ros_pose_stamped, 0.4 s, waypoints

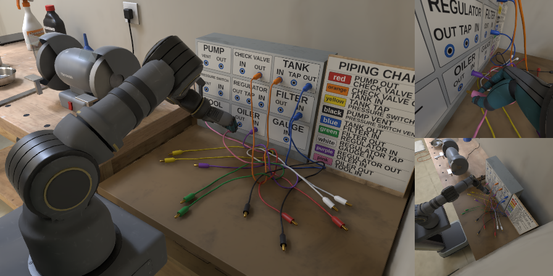R 629 52 62, 60 -1 -80, -1 -100 0, 4, tips 15 26 104, 13 48 105, 6 38 52. Base. Camera -118 -407 550, 69 51 -51, 59 -81 -1
pose: {position: {x: 0.6293, y: 0.0522, z: 0.0624}, orientation: {x: 0.948, y: -0.006, z: 0.319, w: 0.002}}
gripper: {position: 0.0041}
thumb: {thumb_x: 0.0154, thumb_y: 0.0265, thumb_z: 0.1044}
index: {index_x: 0.0133, index_y: 0.0482, index_z: 0.1054}
middle: {middle_x: 0.0058, middle_y: 0.0381, middle_z: 0.0522}
base: {forward: 0.0000, left: 0.0000, turn_left: 0.000}

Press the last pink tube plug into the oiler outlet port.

pose: {position: {x: 0.6458, y: 0.0511, z: 0.0612}, orientation: {x: 0.942, y: -0.003, z: 0.335, w: 0.000}}
gripper: {position: 0.0000}
thumb: {thumb_x: 0.0149, thumb_y: 0.0348, thumb_z: 0.1021}
index: {index_x: 0.0143, index_y: 0.0389, index_z: 0.1022}
base: {forward: 0.0000, left: -0.0003, turn_left: 0.000}
